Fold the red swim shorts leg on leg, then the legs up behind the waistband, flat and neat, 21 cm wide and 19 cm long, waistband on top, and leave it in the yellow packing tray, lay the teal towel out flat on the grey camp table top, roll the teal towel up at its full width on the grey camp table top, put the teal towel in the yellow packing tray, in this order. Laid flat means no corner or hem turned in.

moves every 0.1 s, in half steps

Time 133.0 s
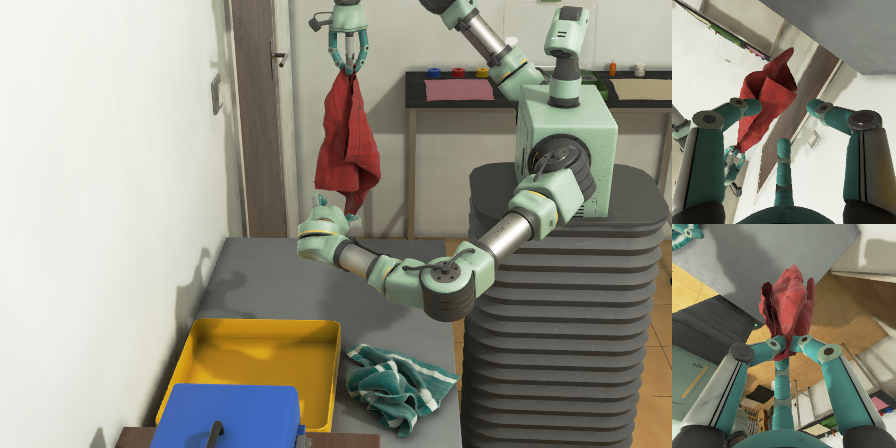C526 R503644742501600500492500600003t500495646i507508647m487505646e560607778 L492708678509526596448583482059t500538646i532481647m468481647e546697582

hold
hold
hold
hold
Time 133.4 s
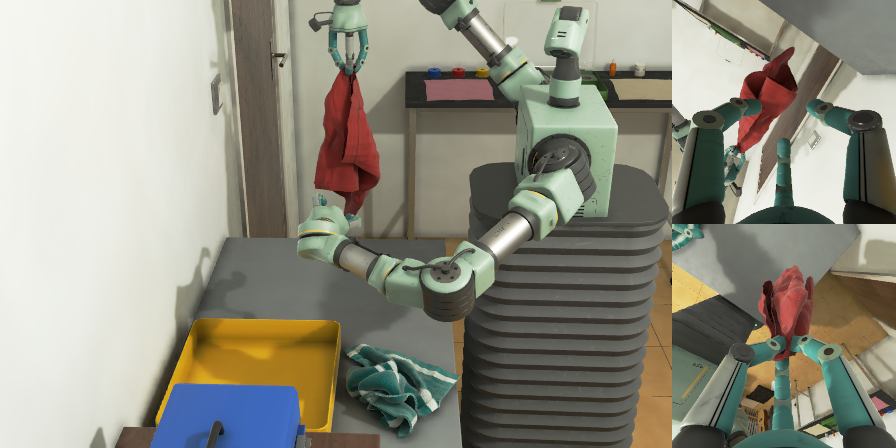C526 R503644743501600500492500600003t500495646i507508647m487505646e560607778 L492708678509526596448583482059t500538646i532481647m468481647e546697582

hold
hold
hold
hold
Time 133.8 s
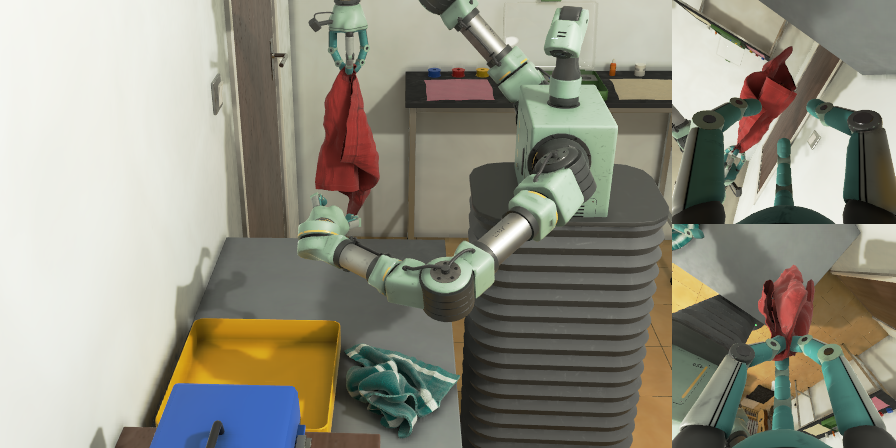C526 R503644742501600500492500600003t500495646i507508647m487505646e560607778 L492708678509526596448583482059t500538646i532481647m468481647e546697582

hold
hold
hold
hold
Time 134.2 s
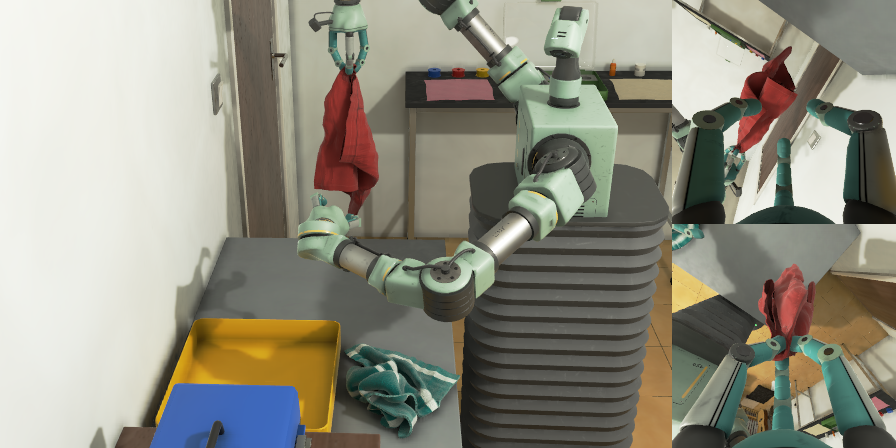C526 R503644742501600500492500600003t500495646i507508647m487505646e560607778 L492708678509526596448583482059t500538646i532481647m468481647e546697582

hold
hold
hold
hold
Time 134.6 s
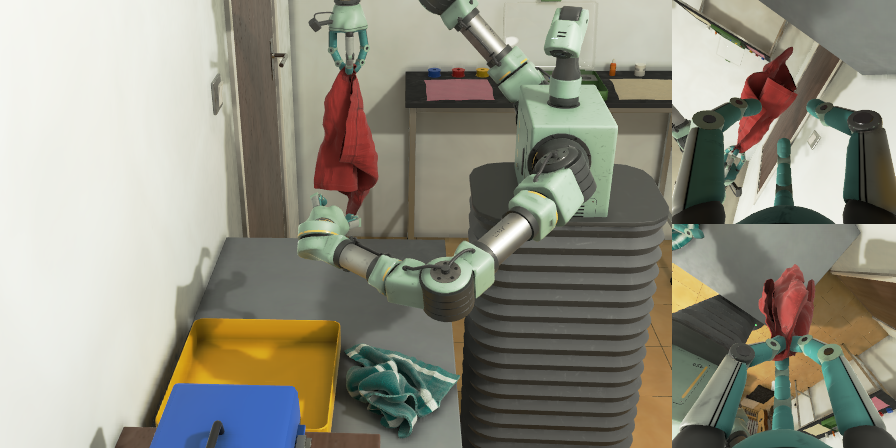C526 R503644742501600500492500600003t500495646i507508647m487505646e560607778 L492708678509526596448583482059t500538646i532481647m468481647e546697582

hold
hold
hold
hold
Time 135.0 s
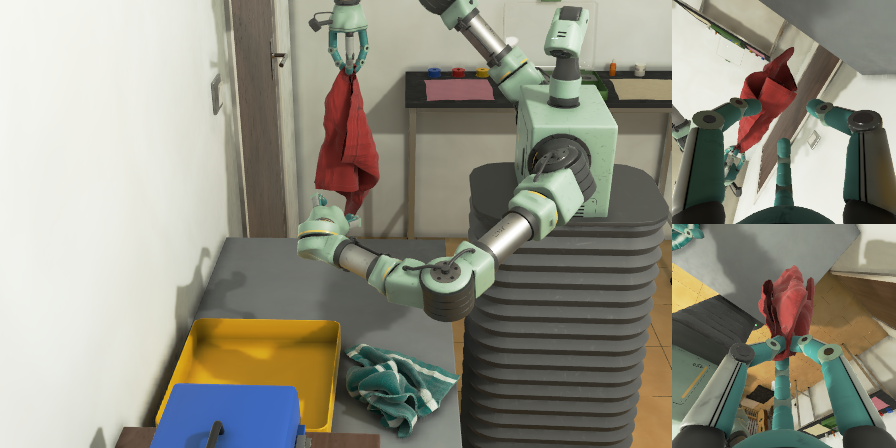C526 R503644742501600500492500600003t500495646i507508647m487505646e560607778 L492708678509526596448583482059t500538646i532481647m468481647e546697582

hold
hold
hold
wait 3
L503492512500504500500
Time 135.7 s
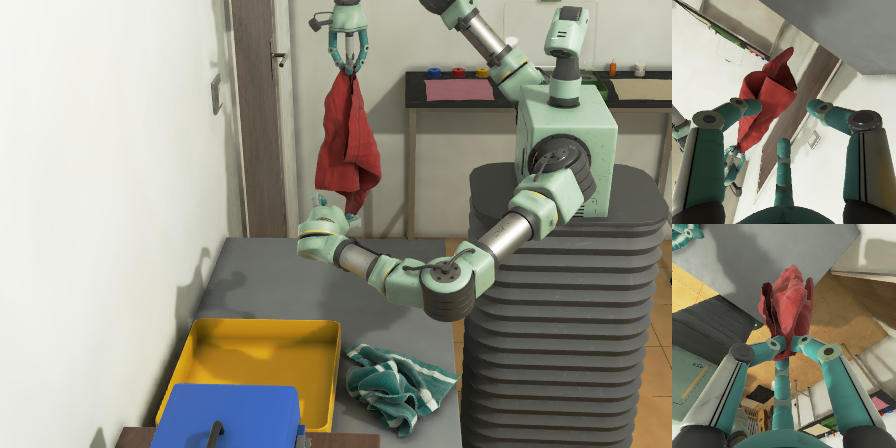C526 R503644742501600500492500600003t500495646i507508647m487505646e560607778 L492708678509526596448583482059t500538646i532481647m468481647e546697582

L503486520500506500500
L504478536500512500500
L504470546500516500500
L503464557500520500500
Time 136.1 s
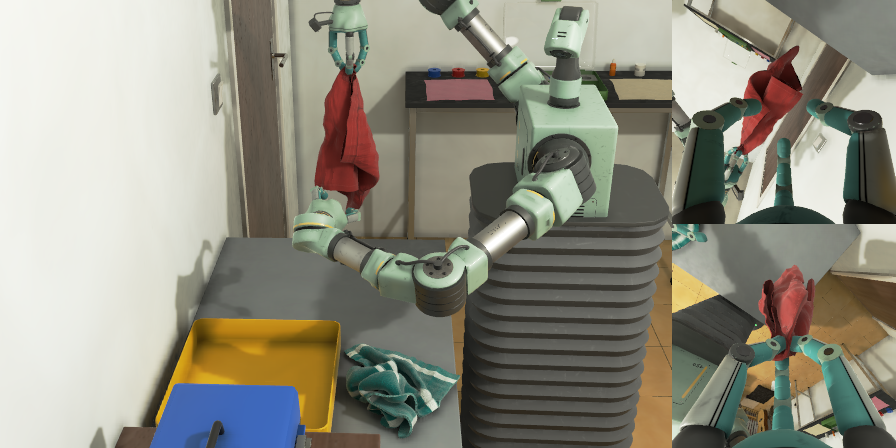C526 R503644742501600500492500600003t500495646i507508647m487505646e560607778 L493706683515526595447584485059t500538646i532481647m468481647e542696586

L505460563500522500500
L504458567500524500500
L506456567500524500500
L504456567500524500500
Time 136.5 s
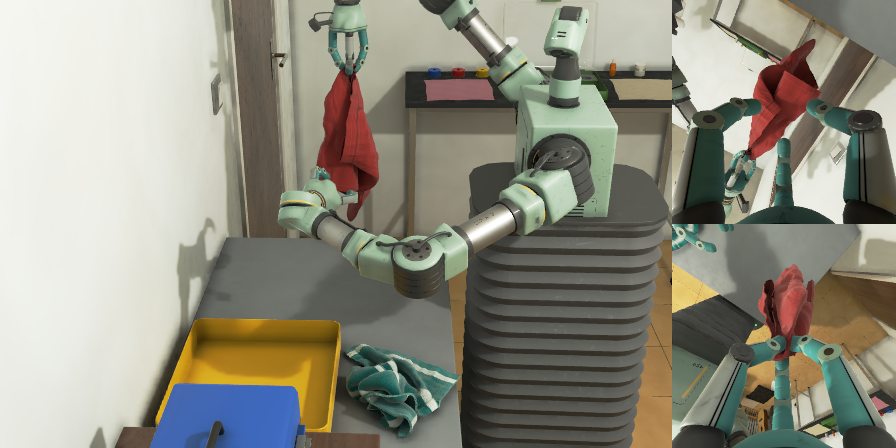C526 R503644743501600500492500600003t500495646i507508647m487505646e560607778 L493699694528526592446584493059t500538646i532481647m468481647e533693597

L504456567500524500500
L504458567500524500500
L506458567500524500500
L507460562501522502500
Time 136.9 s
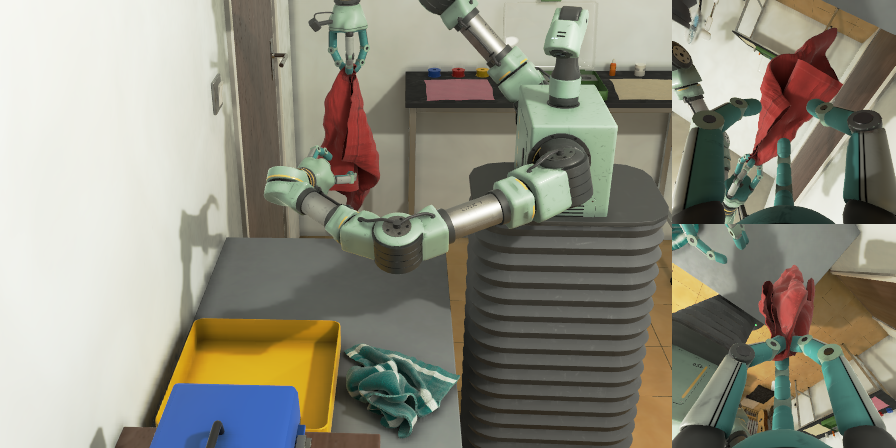C526 R503644743501600500492500600003t500495646i507508647m487505646e560607778 L494692705542526587446584501059t500538646i532481647m468481647e525687611

L506462559501520502500
L506470546500516500500
L505476532500512500500
L505486517
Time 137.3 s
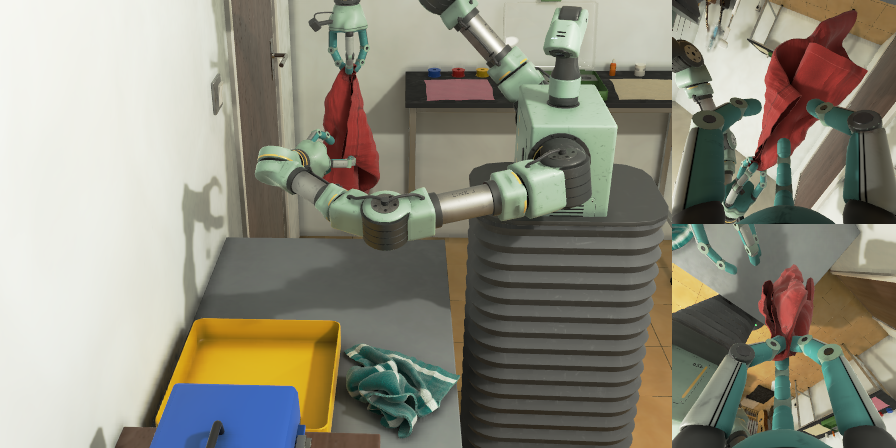C526 R503644743501600500492500600003t500495646i507508647m487505646e560607778 L494687713550526583446584507059t500538646i532481647m468481647e521682623

hold
hold
hold
hold
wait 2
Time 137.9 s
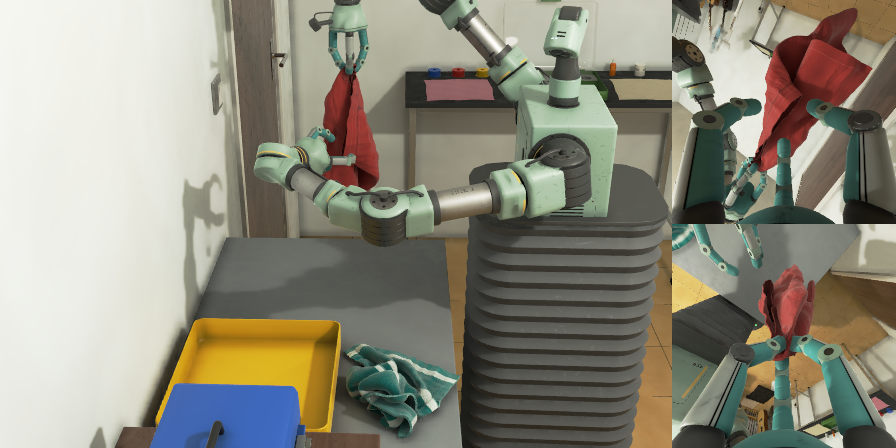C526 R503644743501600500492500600003t500495646i507508647m487505646e560607778 L495686715551526582446584508059t500538646i532481647m468481647e520682624

hold
hold
L503498497
hold
hold
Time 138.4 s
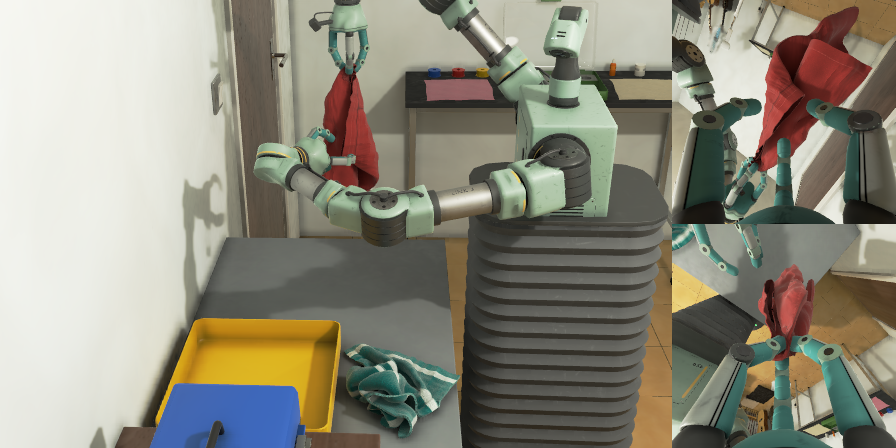C526 R503644743501600500492500600003t500495646i507508647m487505646e560607778 L494686715551526582446584508059t500538646i532481647m468481647e520682624

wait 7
L504498501
R504498501500496500500 L507498502
R504498501500490500500 L509500504
R504498501501482502500 L514500507
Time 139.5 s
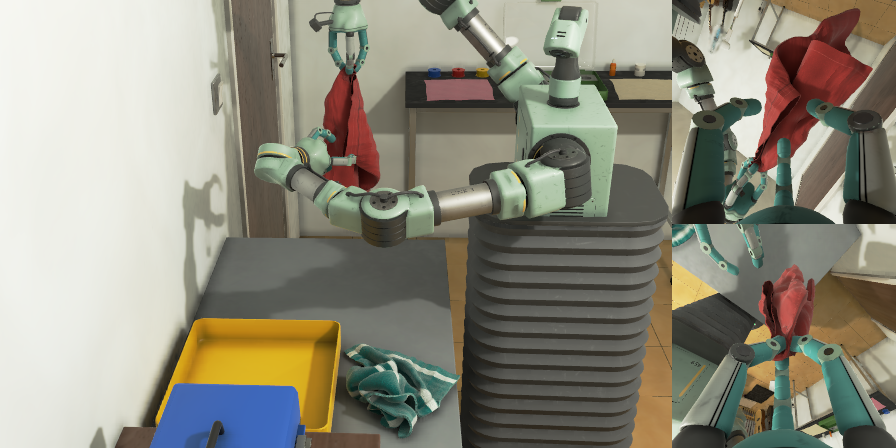C526 R503644743501600500490500599003t500495646i506508647m487505646e560607778 L495686715551526582446584508059t500538646i532481647m468481647e520682624

R504496499501476502500 L517500508
R504496499501472502500 L521502509
R504496499500468500500 L522502511
R504498499500466500500 L523502510
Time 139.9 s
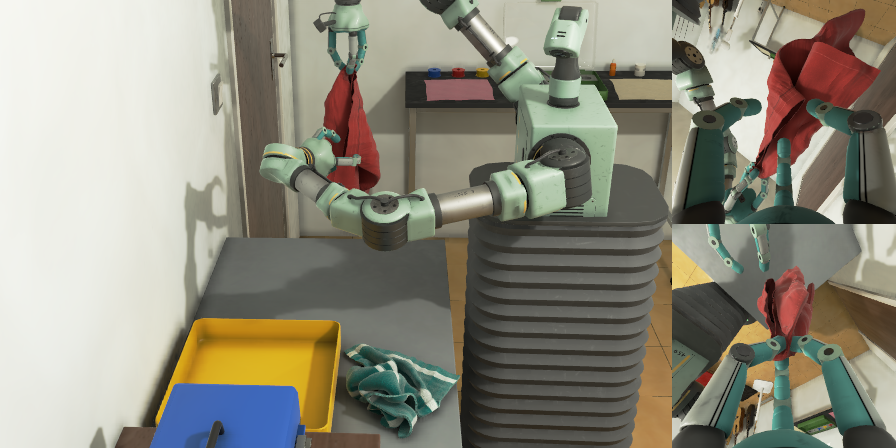C526 R503644743500600500471500596003t500495646i506509647m486504646e560607778 L498687717551526582446584508059t500538646i532481647m468481647e521683623

R502498499500466500500 L524502512
R502498501500466500500 L524502512
R504498501500466500500 L522502513
R504498501500468500500 L522502511
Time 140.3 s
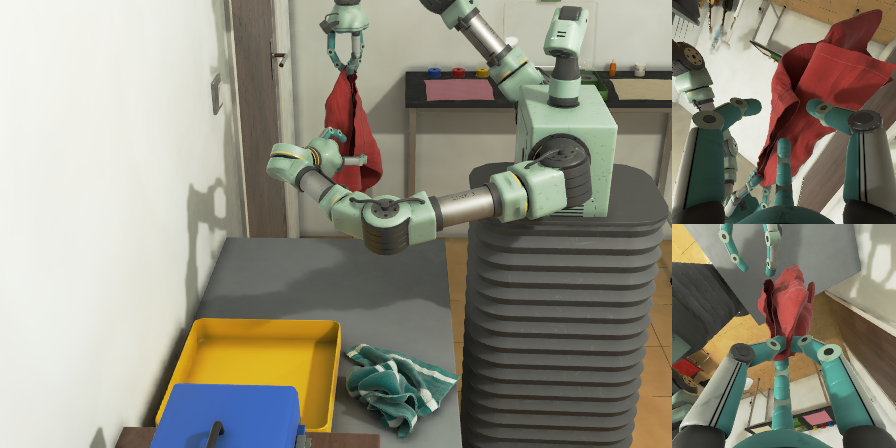C526 R503644743500600500452500588003t500496646i506509647m486504646e560607778 L501688719551526582446584508059t500538646i532481647m468481647e521685622

R504498499501472502500 L519502509
R504496499501478502500 L517500508
R504496499500482500500 L512500505
hold
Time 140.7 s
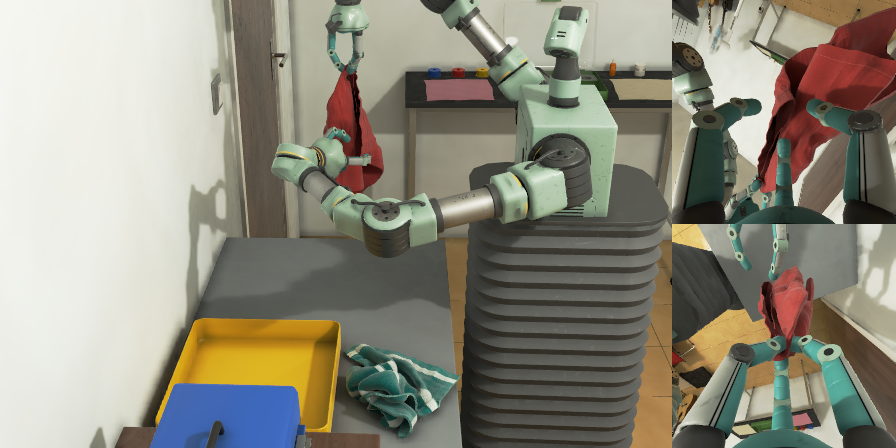C526 R503644743500600500442500581003t500496646i506509647m486504646e561607778 L503689720551526582446584508059t500538646i532481647m468481647e522686622

L506498500
hold
hold
hold
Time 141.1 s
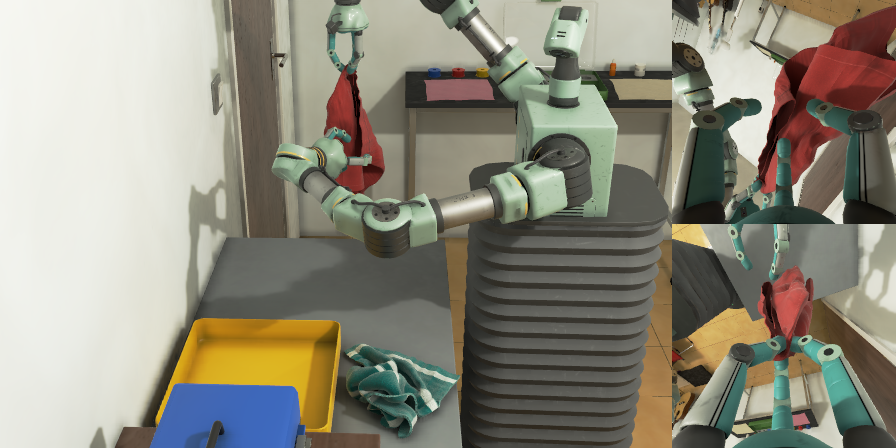C526 R503644743500600500440500580003t500496646i506509647m486504646e561607778 L504689720551526582446584508059t500538646i532481647m468481647e522686622

hold
hold
hold
hold
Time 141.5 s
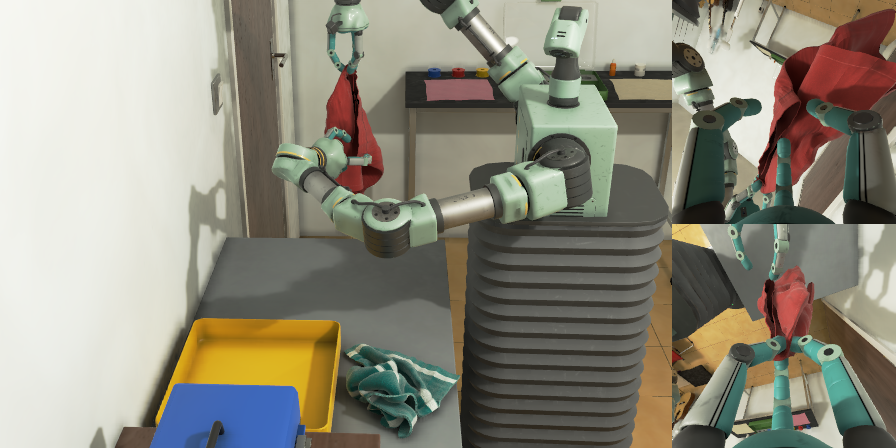C526 R503644743500600500440500580003t500496646i506509647m486504646e561607778 L504689720551526582446584508059t500538646i532481647m468481647e522686622

hold
hold
hold
hold
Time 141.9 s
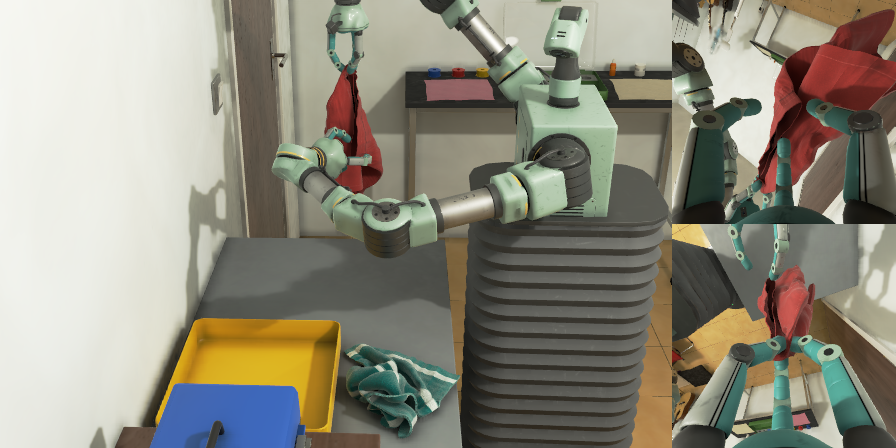C526 R503644743500600500440500580003t500496646i506509647m486504646e561607778 L504689720551526582446584508059t500538646i532481647m468481647e522686622

hold
hold
R504498499
R503498497
